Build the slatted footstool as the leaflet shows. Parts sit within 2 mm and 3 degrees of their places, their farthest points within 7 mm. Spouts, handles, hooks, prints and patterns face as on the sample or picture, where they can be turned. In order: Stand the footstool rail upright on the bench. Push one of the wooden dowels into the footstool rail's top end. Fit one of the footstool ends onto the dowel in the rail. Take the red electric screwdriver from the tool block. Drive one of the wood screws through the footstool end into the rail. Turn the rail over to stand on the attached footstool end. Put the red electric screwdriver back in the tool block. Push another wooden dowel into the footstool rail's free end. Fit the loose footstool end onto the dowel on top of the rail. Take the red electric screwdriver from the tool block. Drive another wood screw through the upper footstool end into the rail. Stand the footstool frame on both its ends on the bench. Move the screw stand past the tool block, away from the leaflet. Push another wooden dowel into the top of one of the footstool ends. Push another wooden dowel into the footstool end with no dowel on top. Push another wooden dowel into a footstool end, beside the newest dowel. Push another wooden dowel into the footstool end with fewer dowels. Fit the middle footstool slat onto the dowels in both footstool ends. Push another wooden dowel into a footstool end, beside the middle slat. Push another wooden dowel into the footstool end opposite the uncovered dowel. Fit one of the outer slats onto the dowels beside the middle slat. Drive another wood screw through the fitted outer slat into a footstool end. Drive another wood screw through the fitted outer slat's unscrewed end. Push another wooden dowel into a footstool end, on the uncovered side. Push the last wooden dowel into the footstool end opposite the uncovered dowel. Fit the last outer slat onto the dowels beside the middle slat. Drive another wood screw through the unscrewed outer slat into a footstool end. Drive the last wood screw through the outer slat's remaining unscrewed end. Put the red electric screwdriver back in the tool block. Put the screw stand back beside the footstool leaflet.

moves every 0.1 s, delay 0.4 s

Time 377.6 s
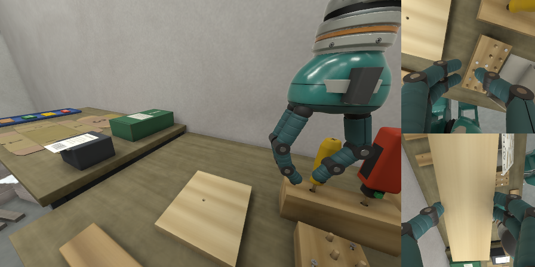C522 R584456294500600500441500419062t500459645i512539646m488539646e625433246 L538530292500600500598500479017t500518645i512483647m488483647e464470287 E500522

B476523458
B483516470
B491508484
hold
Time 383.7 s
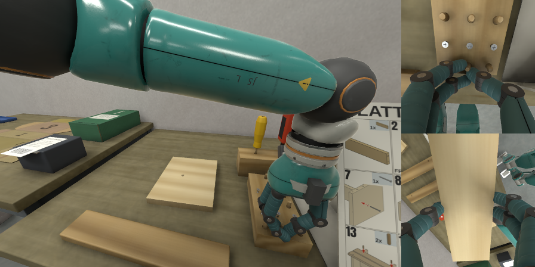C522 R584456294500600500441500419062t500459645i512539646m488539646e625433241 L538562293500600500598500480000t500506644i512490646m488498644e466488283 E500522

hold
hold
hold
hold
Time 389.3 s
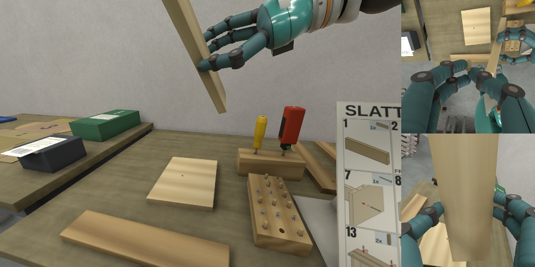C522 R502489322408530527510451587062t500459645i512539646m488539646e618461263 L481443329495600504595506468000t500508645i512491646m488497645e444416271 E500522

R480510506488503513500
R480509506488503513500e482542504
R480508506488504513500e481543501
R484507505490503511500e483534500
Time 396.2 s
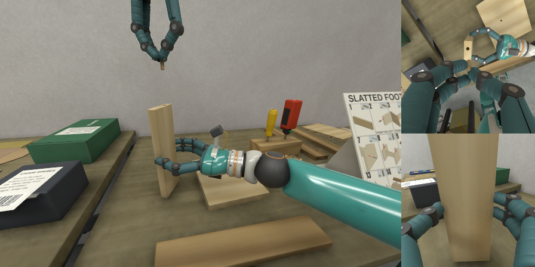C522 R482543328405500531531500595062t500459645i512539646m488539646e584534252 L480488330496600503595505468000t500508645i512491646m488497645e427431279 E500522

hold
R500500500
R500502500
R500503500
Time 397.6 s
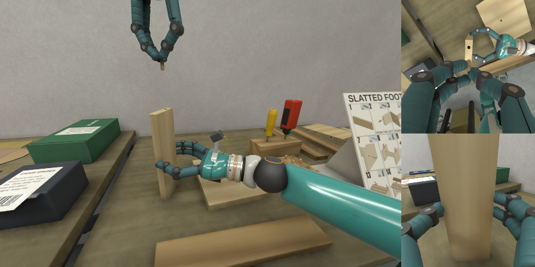C522 R482546329405499532532500595062t500459645i512539646m488539646e582535251 L480488330496600503595505468000t500508645i512491646m488497645e427431279 E500522

L500516499
L500505500
hold
R500503499
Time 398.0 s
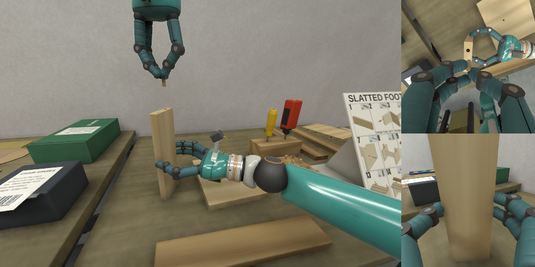C522 R482546329405499532532500595062t500459645i512539646m488539646e582535251 L480498330496600503595505469000t500508645i512491646m488497645e426435280 E500522

L500500500
L500504502
L499508504501501499500
L498512506
Rt500549479i500455484 L498514505502500499500
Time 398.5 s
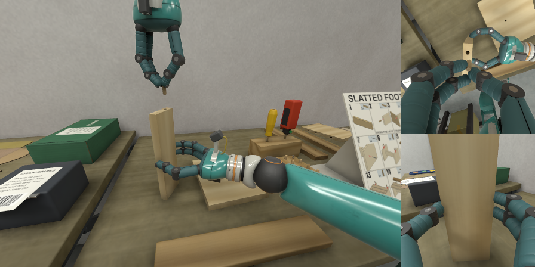C522 R481546329405499532532500595062t500459645i512539646m488539646e582535251 L480500330496600504595505470000t500508645i512491646m488497645e425436281 E500522

L499513502
L499509499
L499506498
L499504499
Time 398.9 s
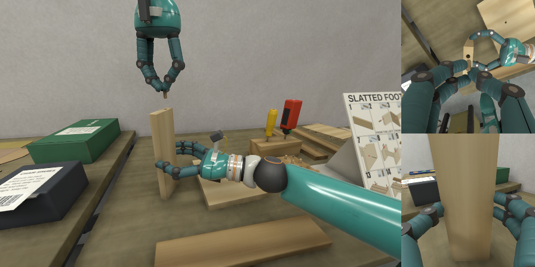C522 R481546329405499532532500595062t500459645i512539646m488539646e582535251 L479504332497600505595505469000t500508645i512491646m488497645e425438281 E500522

L499502499
hold
hold
hold
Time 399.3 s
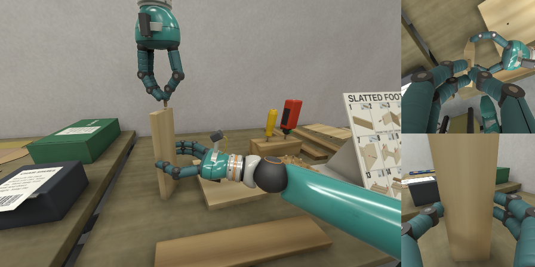C522 R481546329405499532532500595062t500459645i512539646m488539646e582535251 L479508332497600506595505469000t500508645i512491646m488497645e424440282 E500522

L500501501500501499500
L500503501
L500504501
L500505501
L500505500
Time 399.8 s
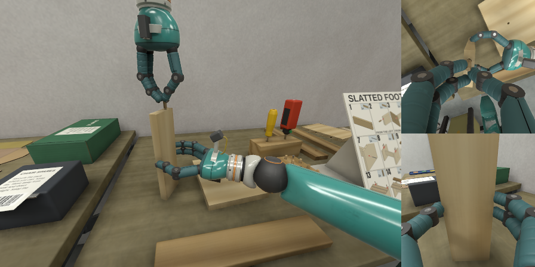C522 R481546329405499532532500595062t500459645i512539646m488539646e582535251 L479509332497600506595505469000t500508645i512491646m488497645e423440282 E500522

L500505500
L500505500t500495498i500507497m500501499
Lt500494498i500508497m500502499
Lt500493497m500503499
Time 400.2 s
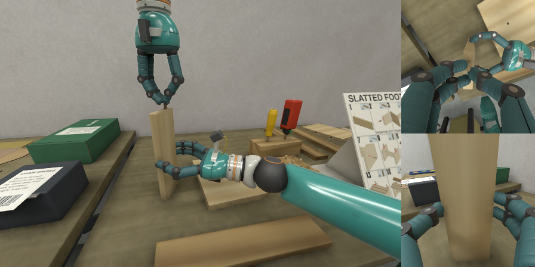C522 R481546329405499532532500595062t500459645i512539646m488539646e582535251 L479510332498600506595504468000t500508645i512491646m488497645e423441282 E500522

Lt500492496i500509496m500504498
Lt500491496i500511496m500504498
Lt500496498i500505498m500502499
Lt500501500i500500501m500499500
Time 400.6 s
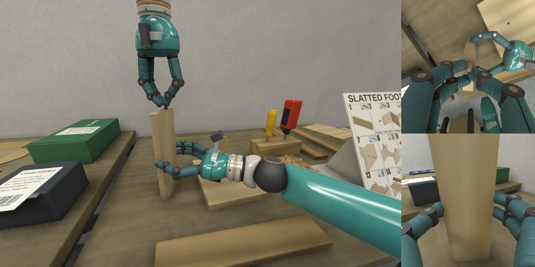C522 R482546329405499532532500595062t500459645i512539646m488539646e582535251 L479511332498600507595504468000t500507645i512491646m488498645e423442282 E500522

Lt500502500i500498500m500498500
Lt500503500i500497499m500496500
L500501501t500504500i500496499m500495500
Lt500509500i500492500m500489501
Lt500509501m500488502
Li500496501
Lm500494501
Lt500501500
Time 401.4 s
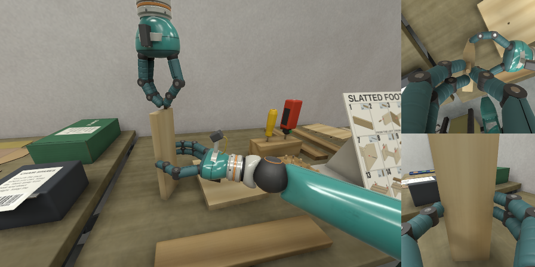C522 R481546329405499532532500595062t500459645i512539646m488539646e582535251 L479511332498600506595504468001t500510645i512488646m488495644e423442282 E500522

hold
hold
hold
hold
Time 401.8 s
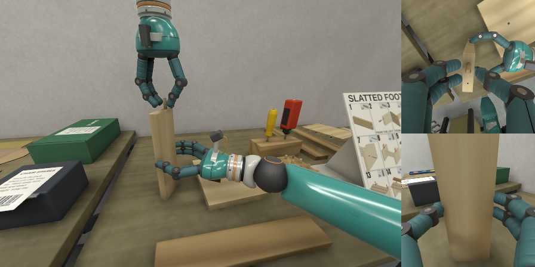C522 R481546329405499532532500595062t500459645i512539646m488539646e582535251 L479511332498600506595504468018t500519646i512482647m488484646e423442282 E500522

L500498500
L500493500
L500488500
L500484500
L497486503499500499500
L494492506497500498500
L491500508495499497500
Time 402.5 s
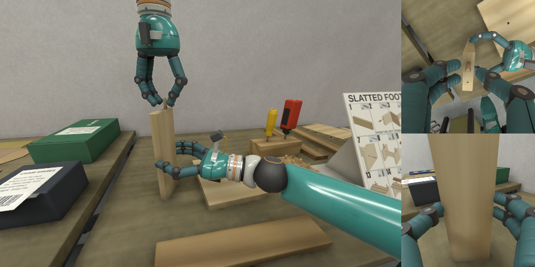C522 R481546329405499532532500595062t500459645i512539646m488539646e582535251 L479510332498600506595504468019t500519645i512482647m488483646e423441282 E500522

L491502509495499496500
L493502507496500497500
L496501504
hold
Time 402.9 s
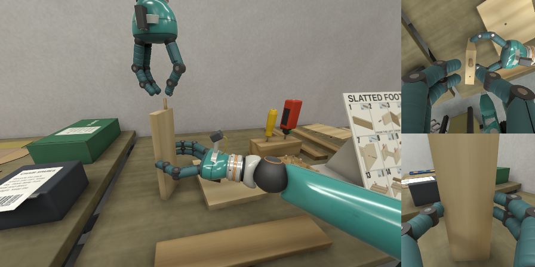C522 R481546329405499532532500595062t500459645i512539646m488539646e582535251 L478505333499600504595502468019t500519645i512482647m488483646e423440282 E500522

hold
L500501500
L501506499
L501511499
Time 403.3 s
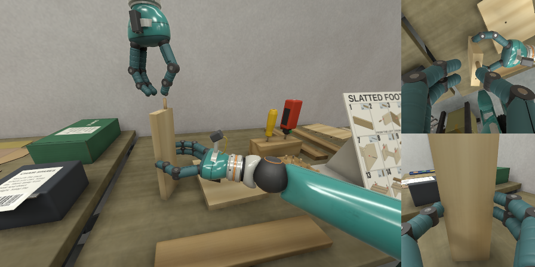C522 R481546329405499532532500595062t500459645i512539646m488539646e582535251 L475505336503600499595496469019t500519645i512482647m488483646e422443282 E500522

L500514499
L500515500
L499517500
L499518500t500503502
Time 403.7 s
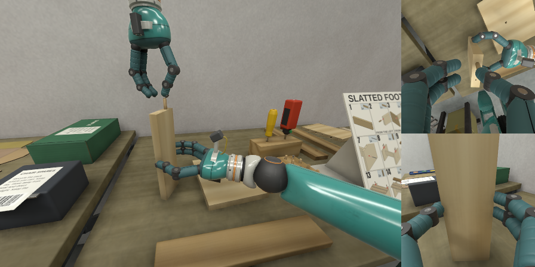C522 R481546329405499532532500595062t500459645i512539646m488539646e582535251 L475507335503600499595496469019t500519645i512482647m488483646e422443282 E500522

L499519500
L499519500t500505503
L498518500t500507504
L498517500t500508505
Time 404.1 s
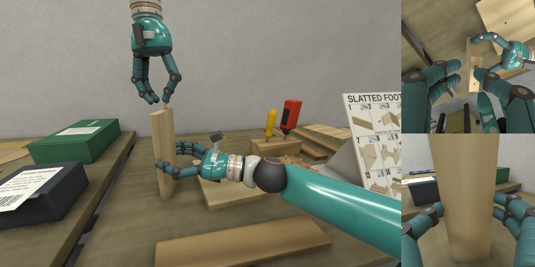C522 R481546329405499532532500595062t500459645i512539646m488539646e582536251 L476510335505600499595495469016t500516643i512482647m488483646e422445283 E500522

Lt500510505
Lt500511506
Lt500513506
Lt500513506
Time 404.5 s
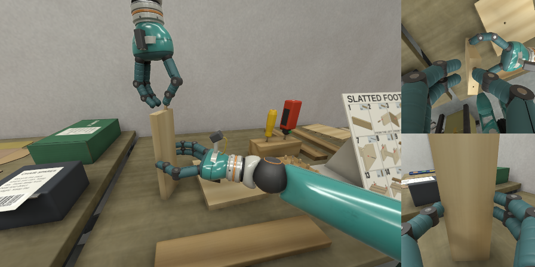C522 R481546329405499532532500595062t500460645i512539646m488539646e582536252 L477512335505600499595495469014t500514642i512482647m488483646e422446284 E500522

Lt500514506
L495514501t500515506
L494511502t500515506
L495509501t500515506
L496507501
L497505501
L499502500t500509502
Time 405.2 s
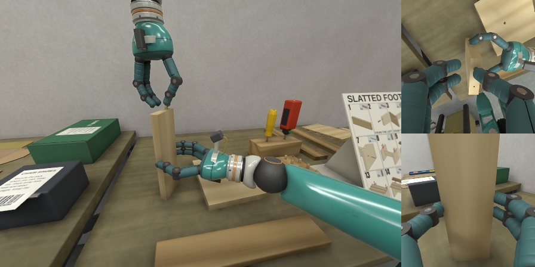C522 R482546329405499532532500595062t500460645i512539646m488539646e582536252 L476512336505600499595495469017t500516644i512482647m488483646e422446284 E500522

L502496499t500506501
L504490499t500502500
L504489499t500493498
Lt500491497
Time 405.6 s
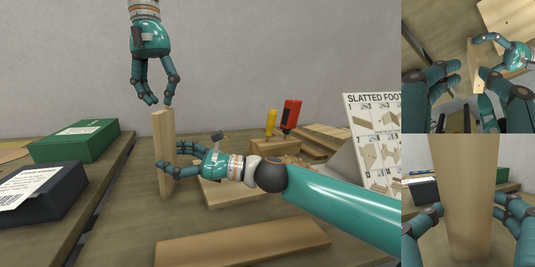C522 R482546329405499532532500595062t500459645i512539646m488539646e582536251 L475511336505600499595495469024t500524648i512482647m488483646e421446283 E500522

Lt500491497
hold
hold
hold
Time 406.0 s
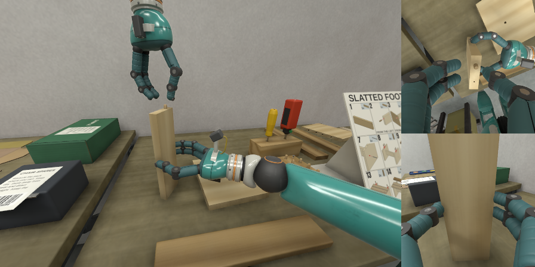C522 R481546329405499532532500595062t500459645i512539646m488539646e582535251 L476507335504600499595496469028t500528649i512482647m488483646e422444283 E500522

L500503501
hold
hold
L500502500
hold
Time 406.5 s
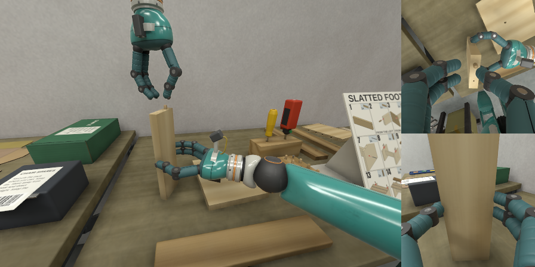C522 R481546329405499531532500595062t500459645i512539646m488539646e582535251 L476507335503600499595497469020t500519646i512482647m488483646e423444283 E500522

hold
R500500500500500500500
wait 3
Rt500532492i500472494m500472494
Rt500506500i500495500m500495500
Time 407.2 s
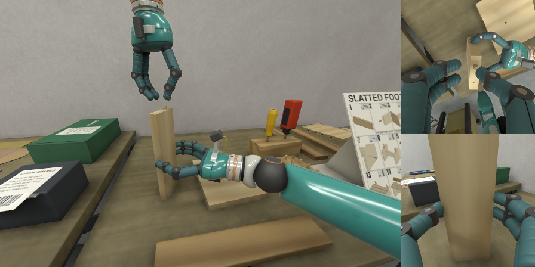C522 R481546329405499532532500595062t500459645i512539646m488539646e582535251 L476508335503600499595497469020t500519646i512482647m488483646e423444283 E500522

Rt500499500i500501500m500501500
Rt500498500i500502500m500502500
Rt500497500i500503500m500503500
Rt500495500i500506500m500506500
Rt500489500i500512500m500512500
Rt500492500i500509500m500509500
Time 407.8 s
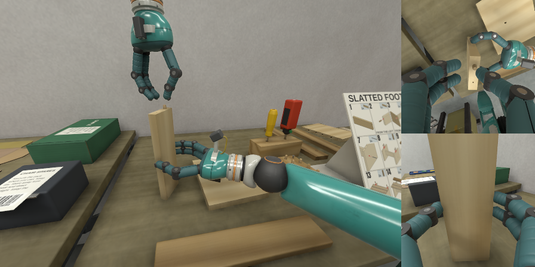C522 R481546329405499532532500595067t500457645i512541647m488541647e582535251 L476508335503600499595497469020t500519646i512482647m488483646e423444283 E500522

hold
hold
hold
hold
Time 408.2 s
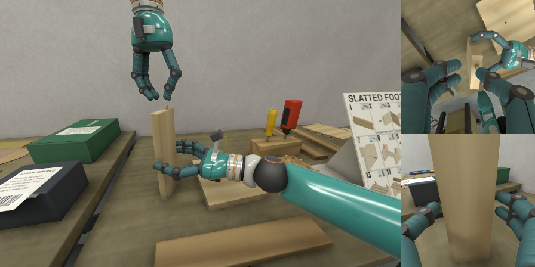C522 R481546329405499531531500595077t500452645i512546647m488546647e582535251 L476508335503600499595497469020t500519646i512482647m488483646e423444283 E500522

hold
hold
R500501500
R500502499
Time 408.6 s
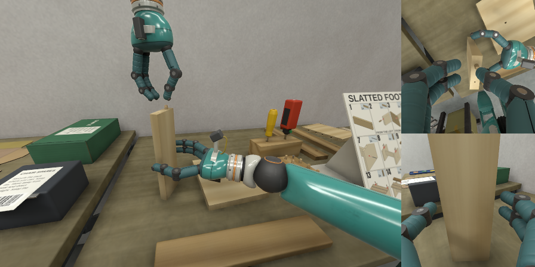C522 R481546329405499531531500595088t500447645i512552647m488552647e582535251 L476508335503600499595497469020t500519646i512482647m488483646e423444283 E500522

R500503499
R500502499
hold
hold
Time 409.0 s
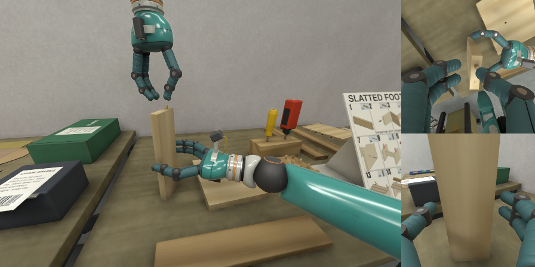C522 R481546329405499531532500595088t500447645i512552647m488552647e582535251 L476508335503600499595497469020t500519646i512482647m488483646e423444283 E500522

hold
R504500498 L500496500t500502500i500498500m500497501
R509499497 L499492500500501499500t500510500i500489500m500489501
R516498495 L496488498499505498500t500515500i500485500m500485500
